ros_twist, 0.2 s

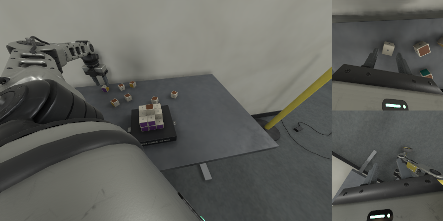R 339 -325 1011, 0 0 -100, -94 -34 0, 51. L 226 759 854, 1 4 -100, 66 -75 -2, 50. Base. Head 46 47. Camera 96 57 1247, 48 49 -73, 72 -70 0

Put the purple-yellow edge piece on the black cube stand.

right_twist: {linear: {x: 0.000, y: 0.000, z: 0.000}, angular: {x: 0.00, y: 0.00, z: 0.00}}
right_gripper: {position: 0.051}
left_twist: {linear: {x: -0.001, y: 0.001, z: -0.065}, angular: {x: -0.06, y: 0.00, z: -0.04}}
left_gripper: {position: 0.050}
cmd_vel: {linear: {x: 0.000, y: 0.000}, angular: {z: 0.00}}
head: {pan: 0.00, tilt: 0.00}
